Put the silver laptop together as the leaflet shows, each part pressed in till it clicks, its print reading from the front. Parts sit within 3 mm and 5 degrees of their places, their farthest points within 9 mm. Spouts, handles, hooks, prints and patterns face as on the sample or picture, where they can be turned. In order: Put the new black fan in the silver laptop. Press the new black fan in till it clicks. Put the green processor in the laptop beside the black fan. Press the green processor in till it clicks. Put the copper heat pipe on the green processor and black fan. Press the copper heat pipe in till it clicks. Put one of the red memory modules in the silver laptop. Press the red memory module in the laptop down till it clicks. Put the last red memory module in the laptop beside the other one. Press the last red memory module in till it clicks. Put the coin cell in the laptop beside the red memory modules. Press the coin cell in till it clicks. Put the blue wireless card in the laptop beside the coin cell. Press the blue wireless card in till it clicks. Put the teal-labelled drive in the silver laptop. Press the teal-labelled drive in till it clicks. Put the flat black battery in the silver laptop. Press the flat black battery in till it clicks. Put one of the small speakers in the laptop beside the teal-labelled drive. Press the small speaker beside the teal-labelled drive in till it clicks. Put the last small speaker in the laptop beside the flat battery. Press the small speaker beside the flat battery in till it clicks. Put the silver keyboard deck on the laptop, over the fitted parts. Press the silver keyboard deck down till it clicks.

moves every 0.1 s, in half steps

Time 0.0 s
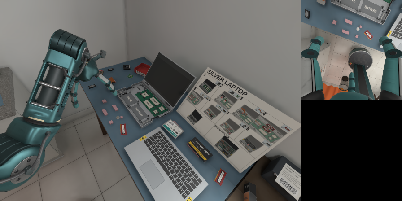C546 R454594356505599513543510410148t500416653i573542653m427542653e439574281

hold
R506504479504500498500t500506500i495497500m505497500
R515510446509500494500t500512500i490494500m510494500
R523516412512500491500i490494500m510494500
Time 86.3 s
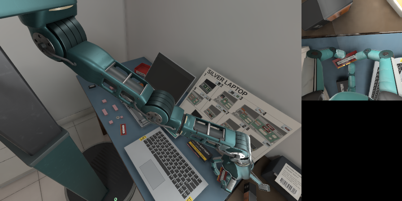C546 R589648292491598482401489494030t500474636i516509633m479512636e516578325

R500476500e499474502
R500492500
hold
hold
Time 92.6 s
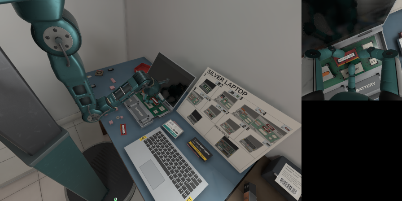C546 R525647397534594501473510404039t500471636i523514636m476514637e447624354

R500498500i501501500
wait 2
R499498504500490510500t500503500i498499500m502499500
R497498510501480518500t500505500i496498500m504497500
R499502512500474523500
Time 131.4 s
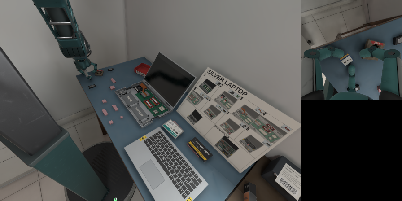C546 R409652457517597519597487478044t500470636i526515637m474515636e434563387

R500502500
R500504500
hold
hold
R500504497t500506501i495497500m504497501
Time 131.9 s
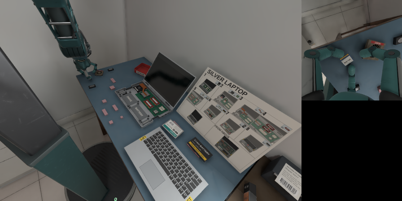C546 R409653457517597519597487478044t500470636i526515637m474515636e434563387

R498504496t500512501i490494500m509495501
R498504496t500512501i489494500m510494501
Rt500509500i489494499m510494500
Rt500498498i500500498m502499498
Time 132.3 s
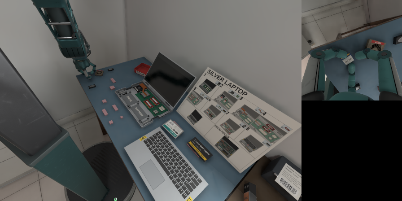C546 R408652457517597519597487478026t500478639i515508637m478513639e434563386

Rt500500496i500500497m505497495
Rt500502495i499499496m508496493
Rm507496496
Rt500505498i496498498m508495497
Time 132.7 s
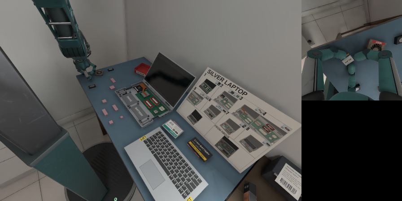C546 R408653457517597519597487478026t500476635i514508633m479512636e434564386

R500496500
R501488498i498499500
R506486492500506500500
R513486480500512500500
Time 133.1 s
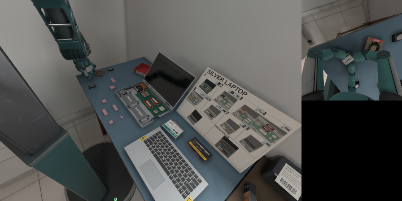C546 R409651455518597518596487476024t500476636i512507632m480512637e434565384

R522490467500518500500
R529494454500524500500
R530500453500524500500
R527504460501522498500
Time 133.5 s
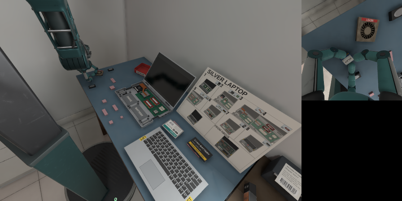C546 R415650446520597516591487461024t500476636i512507632m480512637e438568373

R518510476500514497500
R508514489498508499500
R502512497
R500508500
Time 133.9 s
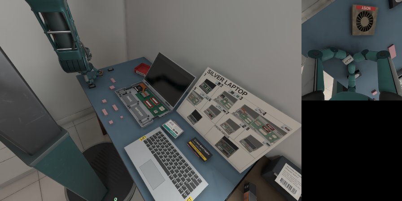C546 R417652444522597514589487456024t500476636i512507632m480512637e439569370

Rt500506497m507495495
Rm507495495
Rm507495495
Rm506494495
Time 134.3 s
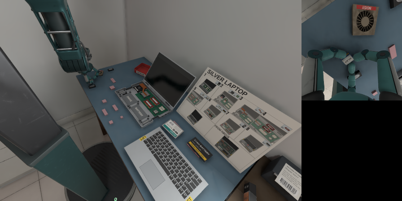C546 R417652444522597514589487456024t500476637i512507632m480512637e439569370

Rt500504498m505496497
Rt500501499m502499499
Rt500499500m499500500
Ri501501500m499501500
Rt500498500i502501500m498501500
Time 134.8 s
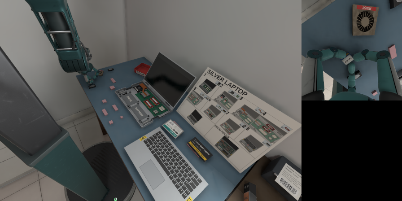C546 R417652444522597514589487456025t500475637i512507632m480512636e439569370

Rt500495500i509505502m495503500
Rt500494500i512507503m494503500
Rt500496500i511507503
Rt500498500m498501500
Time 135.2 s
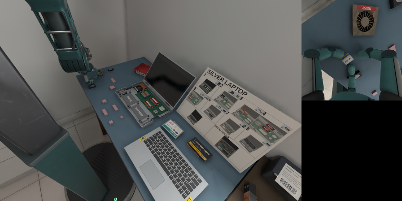C546 R417652444522597514589487456040t500470637i522513635m474515637e439569370

R500494500i504502501
R500484500i502501501
R500472500
R501468498
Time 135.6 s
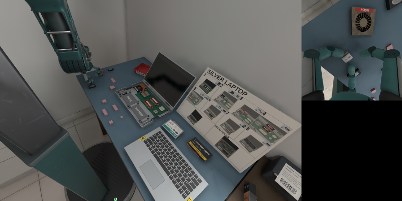C546 R417649444521597514589487456044t500469637i526515636m474515637e439569369

R501478498
hold
hold
hold
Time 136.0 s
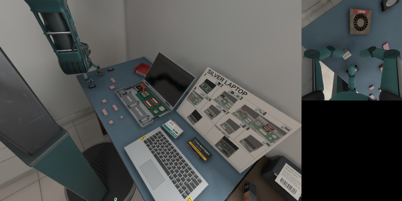C546 R417646444522597514589487456044t500469637i526515636m474515637e440570368

hold
R497498500503482500500t500499500i502501500m499501500
R497496500507462498500
R497494500510446497500
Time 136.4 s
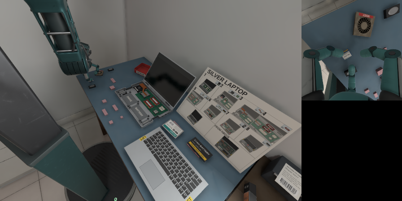C546 R416646444520596521595487472046t500468637i527516636m473516637e440570367

R494492501508438499500
R494492501508430499500
R494492501507426498500
R493494502502424497500
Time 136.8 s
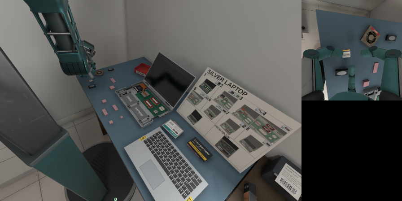C546 R415644445507594533597485521047t500468637i528516636m473516637e441570366

R494492505500422497500
R494492505497424498500
R495494504495426496500
R495496504494428495500
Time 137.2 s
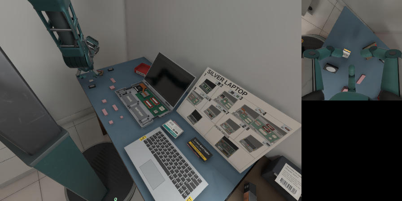C546 R413643445492595531571484568047t500468637i528516636m473516637e441568375

R494498501491434496500
R494500501491444496500
R494504501492454497500
R497512500497474498500
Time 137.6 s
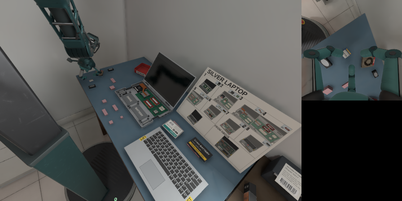C546 R412643445484596521540487591047t500468637i528516636m473516637e439564387

R500518500
R501516498
R500508500500500500500
R500504500
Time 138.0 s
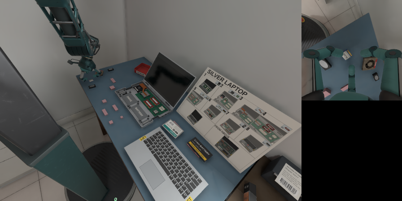C546 R412646445484597521539487591047t500468637i528516636m473516637e438563389

hold
hold
hold
R498510503
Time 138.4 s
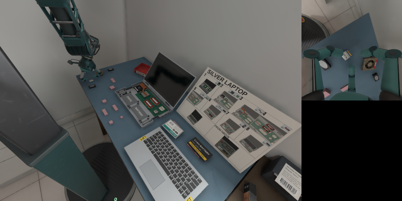C546 R412647445484597521539487591047t500468637i528516636m473516637e438563389

R496520505500498500500
R496524505
R499522502
R500518500
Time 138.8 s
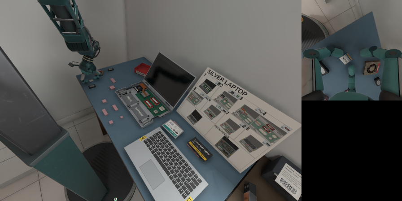C546 R411651446484597520538487592047t500468637i528516636m473516637e437560394

R500512500
hold
hold
R500502500
hold
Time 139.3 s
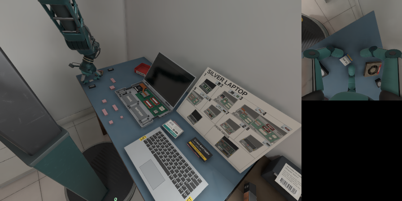C546 R411652446484597520538487592047t500468636i528516636m473516636e437560395

R500502500
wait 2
R502504497t500505500i495497500m505497500
R504504495t500510500i490494500m510494500
Rt500511500i490494500m510494500
Rt500511500i490494500m510494500
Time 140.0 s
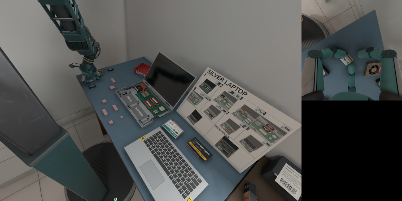C546 R411653445484597520538487592032t500475637i520512637m478513637e437560394

Rt500499499i500500499m502499499
Rt500501497i500500498m505497496
Rt500503495i499499496m507496493
Ri497498497m507496495
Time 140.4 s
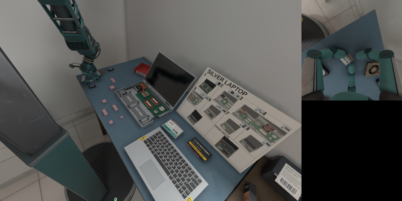C546 R412653445484597520538487592030t500474636i518510635m479512636e437560394

Rt500506498i495497498m508495496
R501496498i497498499
R501486498
R500474500
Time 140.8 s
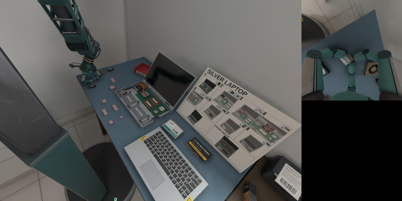C546 R412652445484597520538487592027t500474637i513508633m479512636e437561393

R504466501
R526472505503500500500i501500501m506496497
R553480512507500498500t500504498i503502502m504497498
R578490519510498497500m503498499
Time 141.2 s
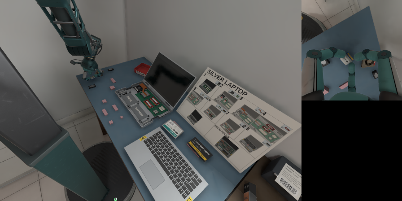C546 R417646446484596522538485591027t500474637i514508633m479512637e440563389

R596496525512496497500m503497498
R611500526514494495500
R616502525514492495500m504497498
R620502523514488495500m504497497
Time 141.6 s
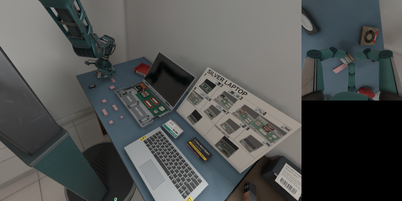C546 R439645452485594531533476591029t500474637i516509634m479512637e448563389

R623500520512484494500t500505498i499500500m505496497
R620498513513478492500t500505497i498499499m506496496
R617494508512474491500t500506497m507495496
R610492500509466492500i498499498m507495495
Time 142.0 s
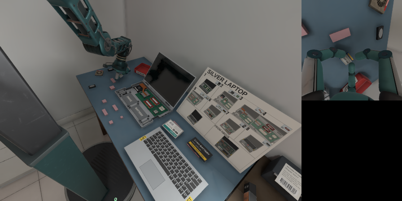C546 R464645454484592537518466592028t500474637i515509634m479512637e457561392

R603490492508460489500t500506496i498499499m508495495
R590490480505456486500m508495495
R579492472505452484500m507495496
R567496460503446480500m507494496
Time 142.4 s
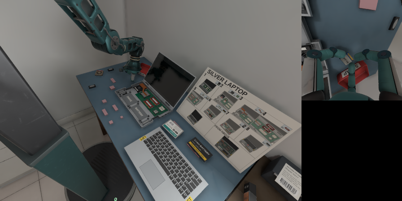C546 R484643451480591536486461591027t500474637i513508633m479512637e465559392

R560502447501442476500
R555502434498442473500t500506497m508494495
R554504421496442475500
R559504412492444481500
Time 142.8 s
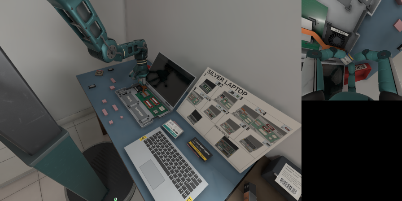C546 R496643437483595527444468577027t500475636i513508633m479512637e462564382

R567504408487446488500
R574504408483452492500
R575504406480458497500m508494495
R572502404477464498500m508494495
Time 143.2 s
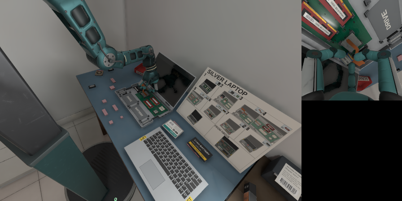C546 R511644417482598510419479555027t500474637i513508633m479512637e464566375

R572500401475470496500m508494495
R565500396478478493500m508494495
R558500396477486490500m508494495
R546502402480490490500m508494495
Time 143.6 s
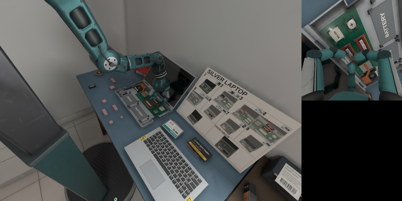C546 R525644395485598491410490543027t500474637i513508633m479512637e467566370

R537502418484494491500m508494495
R522510451490498493500m508494495
R508516483t500504498i502501501m506495496
R500516500t500503499i504502502m504496497
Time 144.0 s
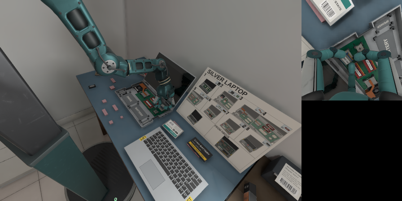C546 R530646383490598483409498541027t500474637i513508633m479512637e467567367

R499510502m504496497
Rm503496497
Rm503496498
Rm503496498
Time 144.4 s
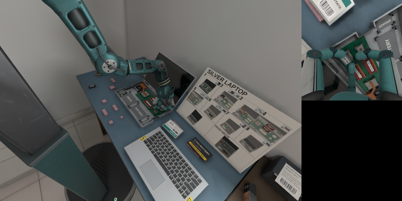C546 R530648384490598483409498541029t500474637i517510635m479512637e468566368

Rm503496498
Rm503496498
R500504500m503496498
R500508500499502502500t500504498m503496498
R500508500m503496498
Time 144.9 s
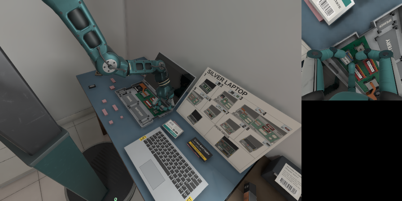C546 R530648384490598483409498542029t500474637i517510635m479512637e468566368

R499508502m503496498
Rm503496498
R500502500m503496498
Rm503496498
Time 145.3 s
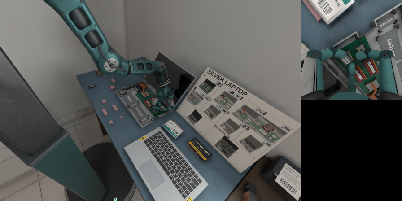C546 R530649384489598483409497542029t500474637i517510635m479512637e469566369

Rm503496498
Rm503496498
Rm503496498
Rt500503498m502497498
Rt500501499m501499499
Rt500499500m499500500
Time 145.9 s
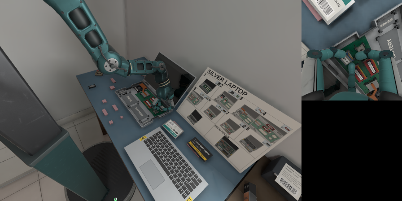C546 R530649384489598483409497542029t500474637i517510635m479512637e469566369

Rt500498500i501501500m499501500
Rt500497500i502501500m498501500
Rt500497500i506503501m497502500
Rt500499500i506503502
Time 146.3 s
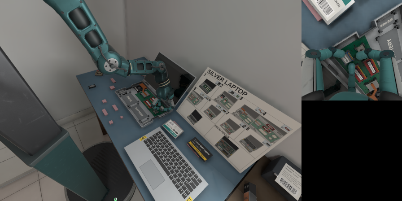C546 R530649384489598483409497542034t500472637i519511635m477513637e469566369

Ri505503501
Ri503502501
Rm500500499
hold
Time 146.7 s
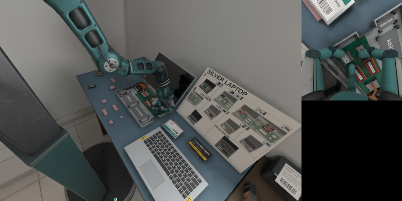C546 R530649384489598483409497542039t500472637i524514636m476514637e469566369

R500496500
R500494500
hold
R500498500
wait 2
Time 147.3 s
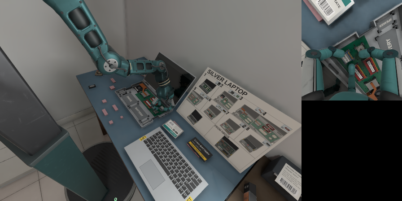C546 R530649384489598483409497542039t500472637i524514636m476514636e469566368

R503496502506500495500t500504499i498499500m502499500
R508494503513500492500t500506499i496498500m504498500
R508498503517500490500
R508504503517500490500t500504500i496498500m504498500
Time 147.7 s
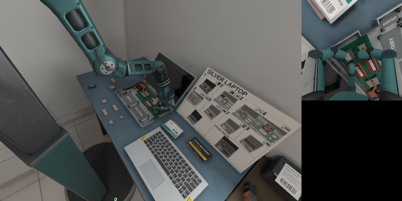C546 R531648385494599490409498542031t500477636i521512636m479512636e466567366

R509506504517500490500i496498500m504498500
R509508504514500491500t500502500i496498500m504498500
R506510502509500494500t500503500i496498500m504498500
R502512501t500504500i496498500m504498500
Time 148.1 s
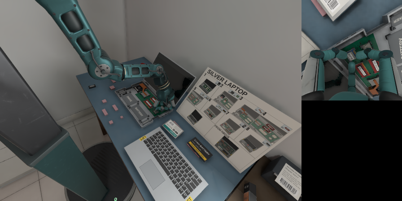C546 R533650386500600500409500542023t500479636i517510636m483510636e463568363

R500514500t500504500i496498500m504498500
R500518500t500504500i496498500m504498500
R498522499t500503501i496498500m504498501
R496526499t500502501i498499500
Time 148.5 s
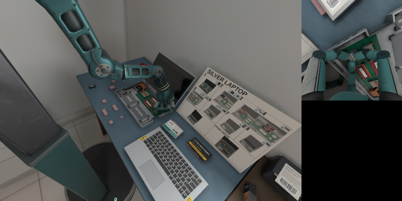C546 R534651386501600501409500542015t500484635i514508636m487508635e464568364

R496530499t500502502i499500500m503498502
hold
Rt500502502i500500501
R494530498t500502502i500500501m502499502
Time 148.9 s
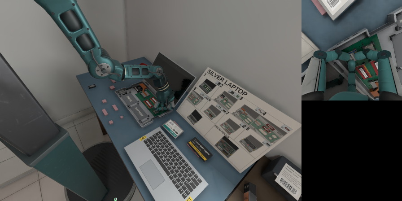C546 R534651386501600501409501542012t500486634i515509636m490506634e465568364

Ri500500501
Rt500502503i501500501
R492526497t500493503i501501501m492505503
R492514497t500491504i502501502m490506504
R492500497t500489504m488507504
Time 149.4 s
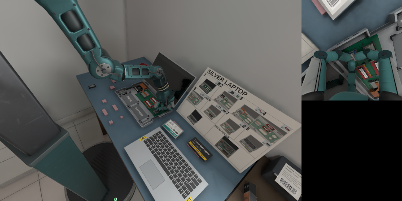C546 R534652386501600501409500542012t500487633i515509634m489506633e465568364

R495484496t500489505m489506505
R496472495500500500500t500491504m491505504
R499468482t500498501m499500501
R496472465t500503499m503498499
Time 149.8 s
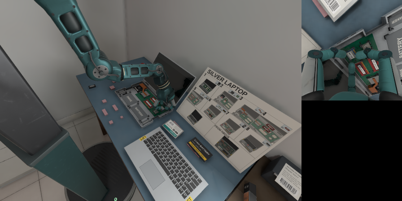C546 R533647384500600501409500542029t500476638i517510637m478513638e461569362

R497476460t500505499m505497499
R499480464
R499488474
R500494487
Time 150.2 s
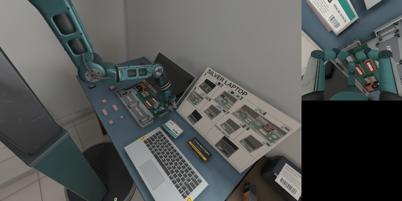C546 R533643377500600501409500542023t500480637i517510637m483510637e457570359

R499498494
hold
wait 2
Rt500498502i502501502m498501502
Rt500484511i513508511m486508511
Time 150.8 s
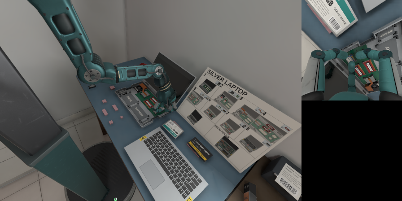C546 R533642376500600501409500542023t500480637i517510637m483510637e457570358

Rt500464517i534520518m466520518
Rt500446514i548528514m451528514
Rt500452505i543525505m456525505
Rt500470499
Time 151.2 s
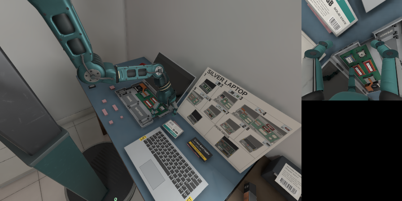C546 R533642376500600501409500542126t500429655i562536656m438536655e457570358

Rt500487497
hold
hold
hold
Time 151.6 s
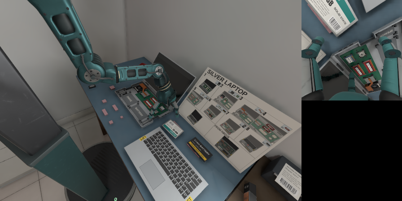C546 R533642376500600501409500542148t500416652i572542653m427542653e457570358

R507494478496498505500t500508500i496498499m505497499
R513488452492496511500t500512500i491495499m510494499
R519484434489494514500t500511500i491495499
R520484423486494515500t500499500i501500500m499500500
